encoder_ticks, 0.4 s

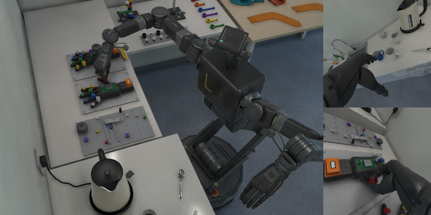R joints 110 92 -106 95 112 -56 -37, 433 -485 920, 4 3 -100, 85 53 5, 6, tips 15 32 124, 16 60 125, 7 45 63, -10 43 56, -22 41 51. L joints 33 105 12 94 105 -91 7, 350 502 1201, 0 0 -100, -100 0 0, 96, tips 15 12 123, 21 -106 124, 4 -106 125, -13 -107 122, -28 -104 102. Torso joints 240. Base. Camera 914 705 2250, -37 -50 -78, -83 55 4
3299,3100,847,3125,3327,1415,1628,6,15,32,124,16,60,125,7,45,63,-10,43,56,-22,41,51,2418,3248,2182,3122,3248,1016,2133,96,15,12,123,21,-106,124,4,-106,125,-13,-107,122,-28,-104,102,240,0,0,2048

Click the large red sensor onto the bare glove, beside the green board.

3294,3098,845,3129,3318,1427,1640,0,16,43,121,17,50,122,7,45,63,-10,42,56,-21,41,51,2418,3248,2182,3123,3248,1016,2133,96,15,12,123,21,-106,124,4,-106,125,-13,-107,122,-28,-104,102,240,0,0,2048
